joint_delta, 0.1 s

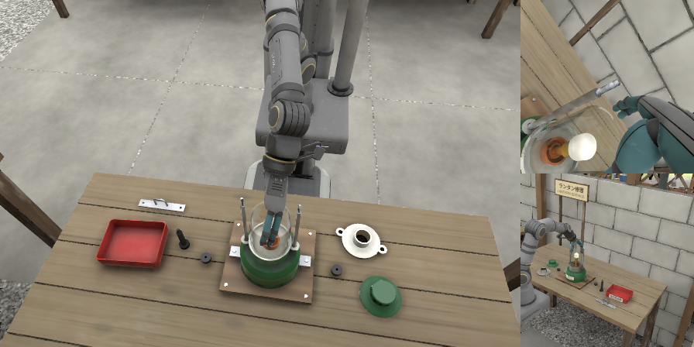R joints 37 15 45 102 -37 35 25, 548 -1 231, 0 -17 -98, 100 0 0, 81, tips 13 -23 96, 18 101 97, 3 101 99. Torso joints 476. Base. Camera 907 44 868, -59 -11 -80, -15 99 -2

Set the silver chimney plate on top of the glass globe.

R517475526435569576440500t500511506i500489507m500488506 B500500500
